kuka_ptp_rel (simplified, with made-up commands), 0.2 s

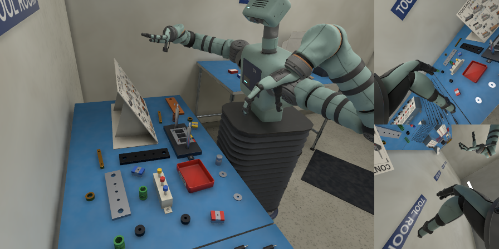R joints 86 61 -52 113 34 -24 -20, 583 -19 431, 96 27 11, -28 96 4, 81, tips 13 -10 103, 18 89 104, 3 90 105. L joints -34 85 88 121 140 -115 61, 309 443 352, 0 0 -100, -100 0 0, 81, tips 13 10 103, 18 -89 104, 3 -90 105. Torso joints 203. Base. Camera 629 914 619, -21 -82 -53, -98 20 7

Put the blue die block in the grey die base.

R: PTP_REL {A1 -4.01, A2 1.53, A3 4.36, A4 0.16, A5 19.00, A6 -15.10, A7 12.61}
L: PTP_REL {A1 -0.02, A2 0.05, A3 0.10, A4 -0.02, A5 0.07, A6 -0.06, A7 0.06}
